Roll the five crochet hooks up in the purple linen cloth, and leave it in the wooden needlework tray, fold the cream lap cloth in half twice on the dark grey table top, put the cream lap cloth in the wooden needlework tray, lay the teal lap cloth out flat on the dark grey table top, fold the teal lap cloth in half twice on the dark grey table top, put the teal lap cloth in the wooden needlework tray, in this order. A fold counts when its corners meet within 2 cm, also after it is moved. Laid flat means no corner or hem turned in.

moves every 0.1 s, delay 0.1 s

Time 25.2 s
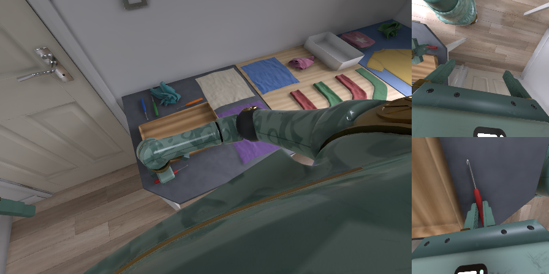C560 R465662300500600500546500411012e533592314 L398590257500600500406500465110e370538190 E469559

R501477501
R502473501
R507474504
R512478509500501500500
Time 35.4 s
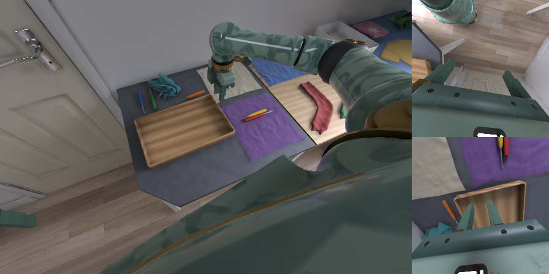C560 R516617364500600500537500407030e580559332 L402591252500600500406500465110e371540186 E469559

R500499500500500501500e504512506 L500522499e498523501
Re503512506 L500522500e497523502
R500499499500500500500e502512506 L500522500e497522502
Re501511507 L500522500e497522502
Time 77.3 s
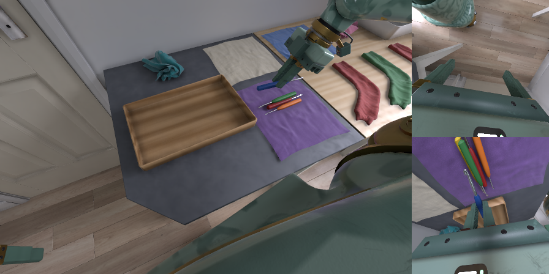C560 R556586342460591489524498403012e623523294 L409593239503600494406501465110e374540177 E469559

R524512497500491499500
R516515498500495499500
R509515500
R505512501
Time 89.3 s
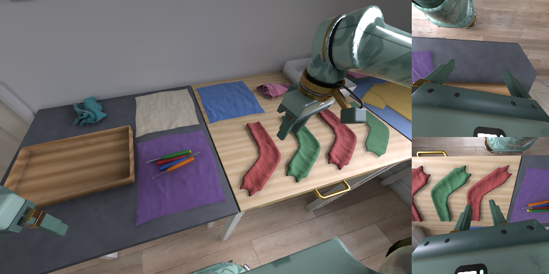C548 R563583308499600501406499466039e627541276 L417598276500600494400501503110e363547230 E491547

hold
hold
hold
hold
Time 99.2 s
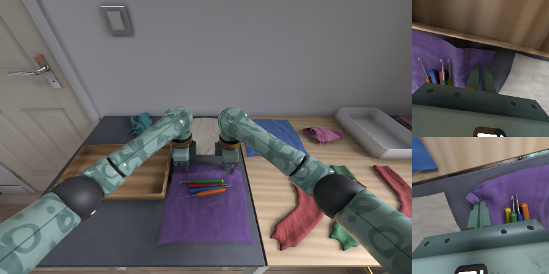C542 R520625343499600501498501400002e570580291 L483625346500600500502500600008e433581293 E500542

hold
L499502500500500500508
L499503500
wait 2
L500503499500500500508
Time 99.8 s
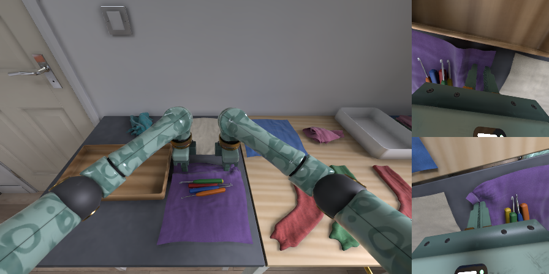C542 R520625343499600501498501400002e570580291 L483625346501600500502500600016e433581293 E500542

hold
hold
hold
L499503500499500500511
hold
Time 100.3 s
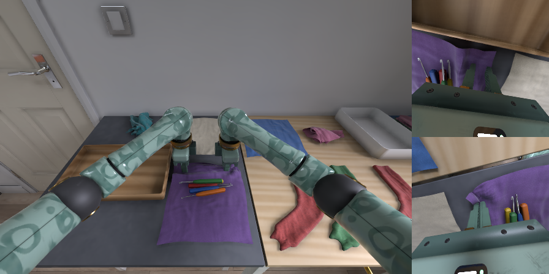C542 R520625343500600501498501400002e570580291 L483625346501600501502499600023e433581293 E500542

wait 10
L500504499
hold
hold
hold
L500504500500500500495
hold
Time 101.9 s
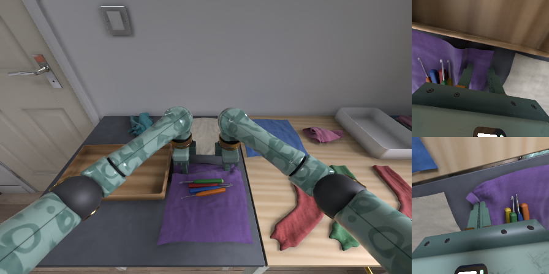C542 R520625343500600501498501400002e570580291 L483625346501600500502500600033e433581293 E500542

hold
L499503500
L499503500500500500496
hold
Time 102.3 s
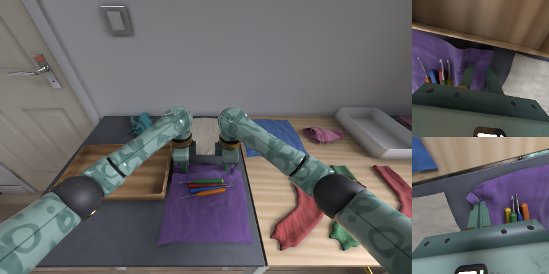C542 R520625343499600501498501400002e570580291 L483625346501600500502500600025e433581293 E500542

L500504500
hold
L500504500500500500496
hold
hold
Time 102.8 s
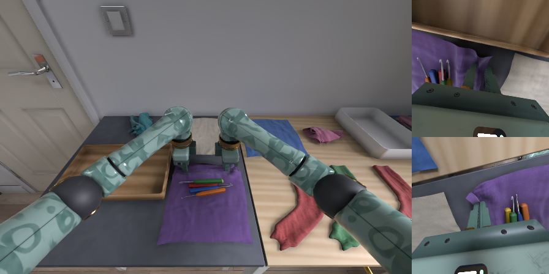C542 R520625343500600501498501400002e570580291 L483625346500600500502500600021e433581293 E500542

L500503500
L500503500500501500495
hold
L500504500500500500500
hold
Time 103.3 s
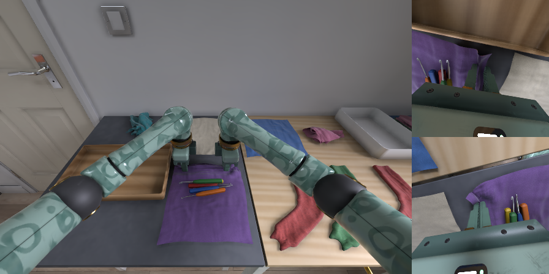C542 R520625343500600501498501400002e570580291 L483625346500600500503500600016e433581293 E500542

L500504500500500500496
R500503499
hold
L500503500
L500503500500500500497
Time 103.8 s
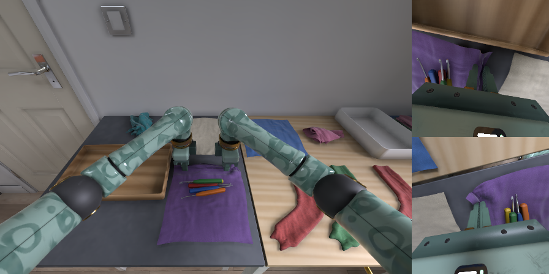C542 R520625343500600501498501400002e570580291 L483625346500600500502500600013e433581294 E500542

L500504501500500500497
hold
hold
L499503500500500500497
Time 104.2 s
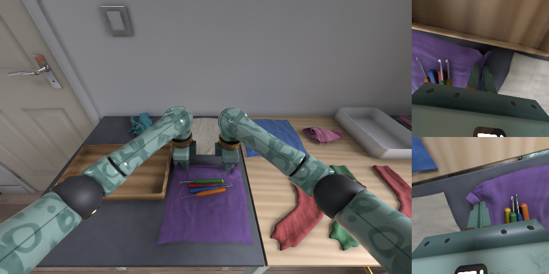C542 R520625343500600501498501400002e570580291 L483625346500600500502500600009e434581294 E500542

hold
L499504500500500500504
hold
L500504501499499500495
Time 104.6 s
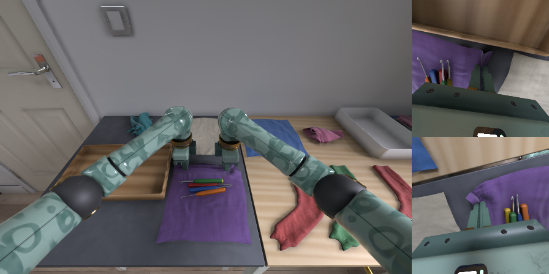C542 R520625343499600501498501400002e570580291 L483625346500600501503499600005e433581294 E500542

hold
L500504500500500500500
L499504500
hold
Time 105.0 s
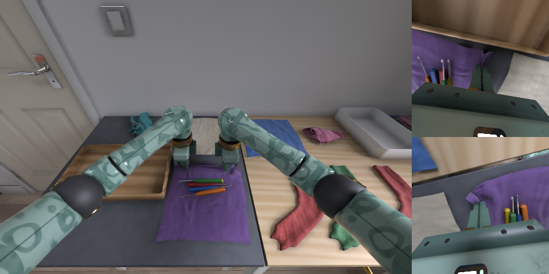C542 R520625343500600501498501400002e570580291 L483625347500600500502500600002e434581294 E500542

L499503500
hold
L500504500
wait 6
R501500499 L499501499501500500500
R501497498501500499500 L499498498
R500493498503500499500 L500493496502500500500
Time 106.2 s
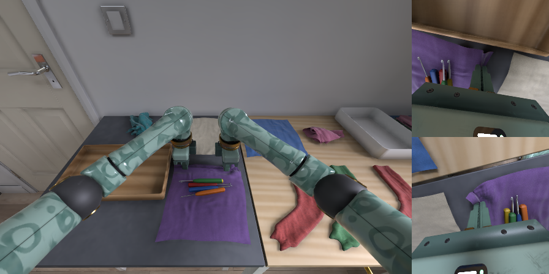C542 R520625342500600501498500400002e570580291 L483625346500600501502499600002e433581293 E500542

R500490497504500500500 L500489495504500501500
R501489496504500500500 L499488494505500501500
R501490496505500500500 L500489493505500500500
R500490496506500500500 L500490493506500500500
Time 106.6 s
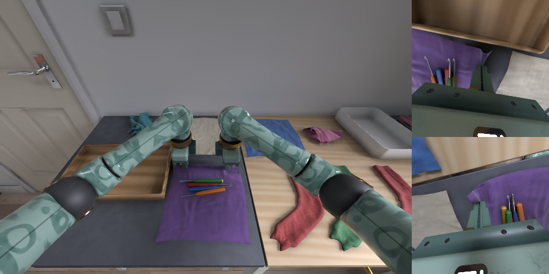C542 R520621341500600506498506400002e573580291 L483620344500600507502493600002e430581293 E500542

R500491494506500500500 L500490493506500500500
R500491494506500500500 L500490492506500500500
R500492494506500500500 L500491492506500500500
R500493493506500500500 L500493491506500500500
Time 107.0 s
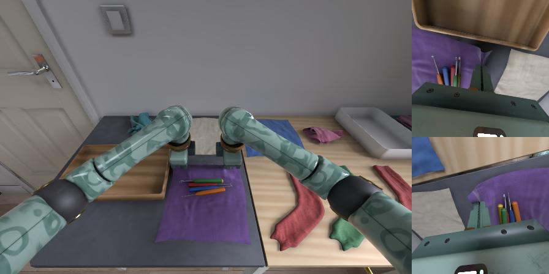C542 R520617338500599517498517401002e578580289 L483616341500598518502482598002e425582291 E500542

R500494491506500500500 L500494490506500500500
R500494491506500500500 L500494489506500500500
R500494491506500500500 L500494489506500500500
R500494491507500500500 L500495489507500500500
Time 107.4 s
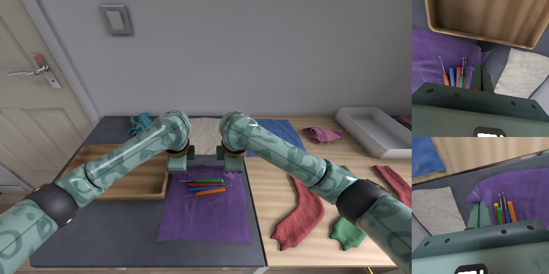C542 R520615335500597525498525403002e580581288 L483613337501597526502474597002e422583290 E500542

R500495491507500500500 L500495489507500500500
R500496490506500500500 L500495489506500500500
R500496491506500499500 L500496489506500501500
R500497491507500499500 L500499489506500501500
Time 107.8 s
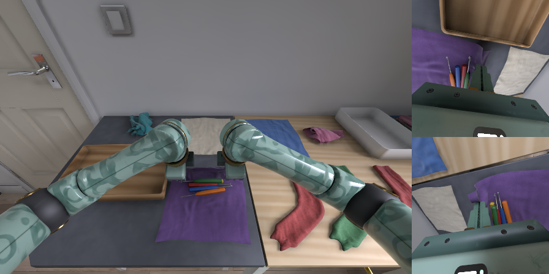C542 R520613331501594535498535406002e583582286 L483611333501593536502464593002e418584288 E500542

R500499491507500500500 L500501489506500500500e496509491
R500501491506500500500 L500502488506500500500e496511490
R500502490506500500500 L500502488507500500500
R500503490507500499500 L500503489507500500500
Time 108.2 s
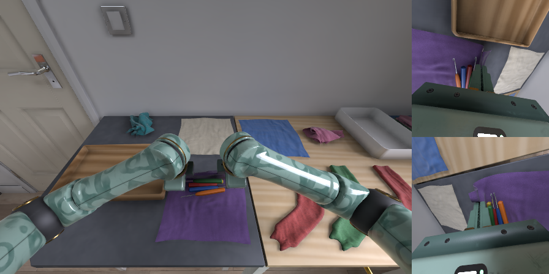C542 R520613327501590544498544410002e585584284 L483612328501590544502456590002e416587285 E500542

R500503491507501500500 L500503489506500500500
R500503491507500500500 L500503489506500500500
R500503490507500500500 L500504489507500500500
R500504491506500500500 L500506490506500500500
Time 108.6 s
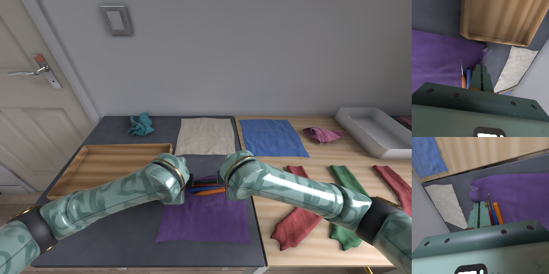C542 R520614323501584554498554416002e587588280 L482613323501584554502446584002e414591280 E500542

R500505492506500500500 L500507491506500500500
R500506492506500499500 L500507491506500500500
R500505492506500499500 L500507491506500500500
R500504494505500500500 L500506493505500500500
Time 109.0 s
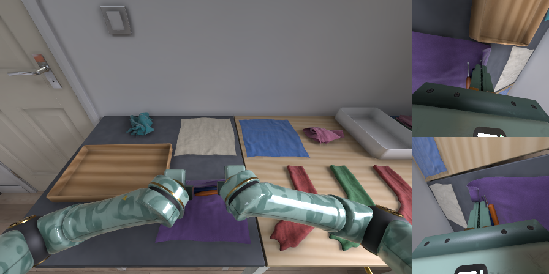C542 R520616320502580560499560420002e588590278 L482616319501579561501439579002e413594278 E500542

R500504495503500500500 L500504495503500500500
R500502497502500500500 L500502497
L500501499501500500500
L500500499
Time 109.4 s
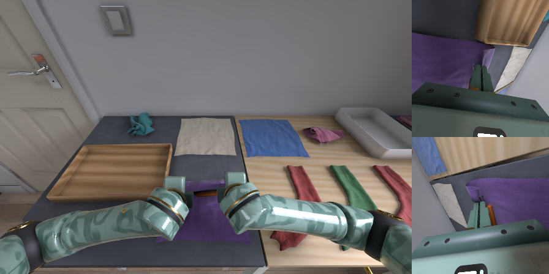C542 R520618318502577564499564423002e588592276 L482618318501577564501436577002e412595276 E500542

hold
hold
R500499498501500500500 L500499499
R500500496 L500500497502500500500
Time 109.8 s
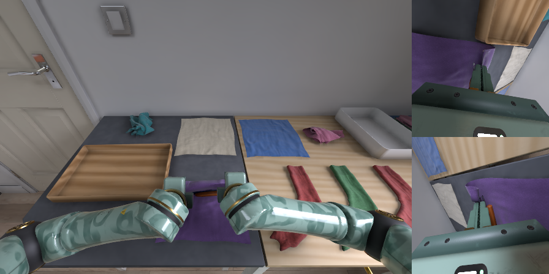C542 R520618318502577564499564423002e589592276 L482618318501577564501436577002e412595275 E500542

R500500494502500501500 L500500495503500500500
R500500493503500501500 L500500494503500500500
R500500492504500500500 L500500494503500500500
R500502492503500500500 L500502493503500501500
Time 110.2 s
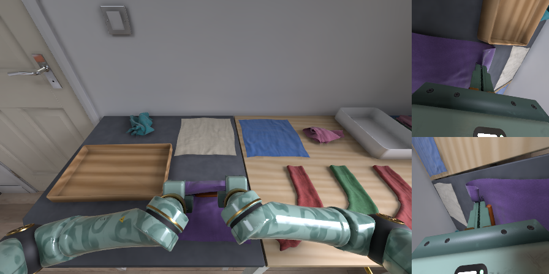C542 R520618315501574567498567426002e589593274 L482618315502574568501432574002e411597274 E500542

R500503493503500500500 L499503494503500501500
R500504494503500500500 L500503495502500500500
R500504496 L500503496502500500500
R500503497501500500500 L500502497
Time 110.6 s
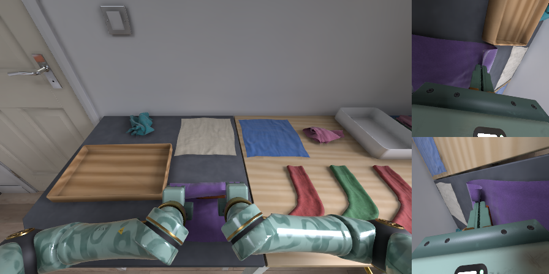C542 R520620313501571570498570429002e590595272 L482620313501571570502430571002e411598272 E500542

L500501498
hold
hold
hold
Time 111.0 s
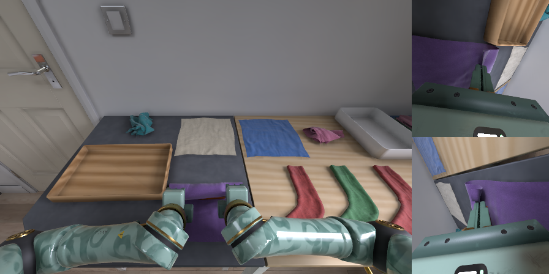C542 R520620313501571570498570429002e590595272 L482620313501571570502430571002e411598272 E500542

R500500499501500500510 L500500500500500500510
hold
R500499499500500500500
R500499500
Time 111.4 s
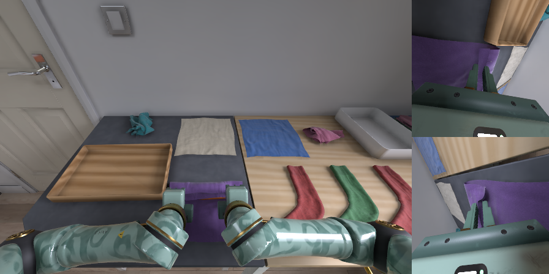C542 R520620312501571571498571429012e590595272 L482620313501571570502430571012e411598272 E500542

hold
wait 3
R500499497499500500500 L500499496
R500498493498500500500 L500498493498500499500
R500497490497500500500 L500496490497500499500
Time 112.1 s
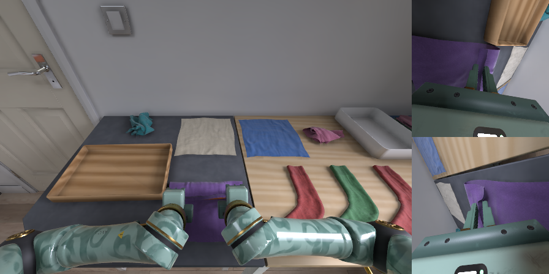C542 R520620312501571570498570429012e590595272 L482620312501571570502430571012e411598272 E500542

R500496489496500499504 L500495490496500500504
R501494489494500499500 L499494489494500500500
R502492489491500500506 L499492489492500500506
R502490490489500500500 L498490490490500500500e512509495
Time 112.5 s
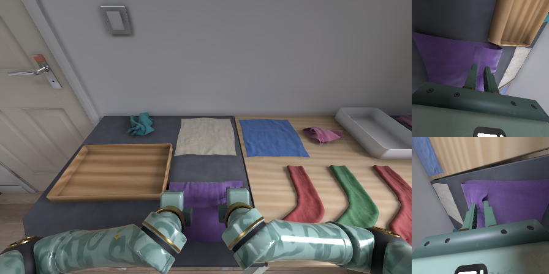C542 R520618308502576565499565424016e588598269 L482618308502576565501435576016e412601269 E500542

R502490490489500500505e491503502 L497489491489500500505e514508497
R502489490489500500500e497489516 L497488491488500500500e508495511
R502487491488500500505e504474528 L498488491488500500505e494472534
R502488492488500500500e508464533 L497488491488500501500e486457543
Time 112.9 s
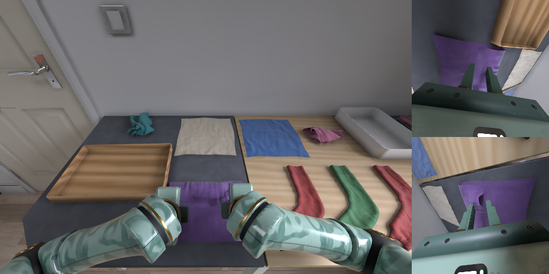C542 R521613303501585553499553415026e585598271 L481613304502585552501448585026e417602269 E500542

R502489492488500500503e510460531 L495489491488500501503e486456537
R502490492490500500500e508467523 L496490492490500501500e490465526
R502492493492501500500e505476515 L498493494492500500500e494475517
R502495496e503487508 L499496496495499500500e497487509
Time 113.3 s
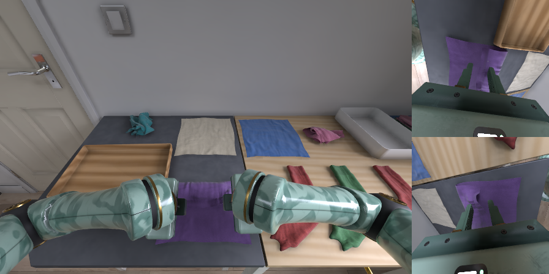C542 R522609300501592538499538408034e588584283 L480609301502592539503461592034e412586284 E500542

R501498499498500500500e502495503 Le499495503
hold
hold
R499502497498500500500 L499502497497500500500
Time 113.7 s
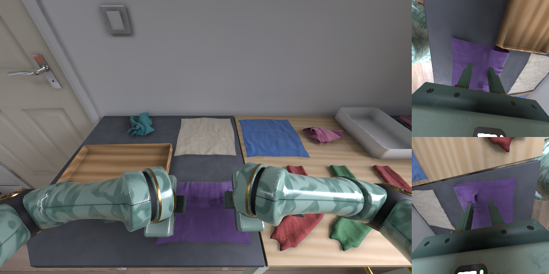C542 R522608299501594534498534406034e589580285 L480608300501594535502465594034e411582287 E500542

R499504493495500500500e501496502 L500504494495500500500e498497501
R498506490492500500500e502493504 L500506492492500500500e497493503
R498507488491500500500e502492504 L500507490490500500500e496492504
R498509487490500500500e502494503 L500508489490500500500e496492503
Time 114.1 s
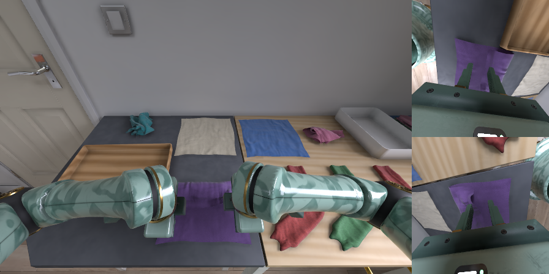C542 R522609297501596528498528404034e589579286 L479609298501596528502472596034e410581287 E500542

R498509487489500500500e501498501 L500508488490500500500e497493503
R498509488490500501500 L500508489490500500500e497496501
R498510489491500501500 L500509490491500500500e498500499
R499511491493500500500 L500510493493500500500
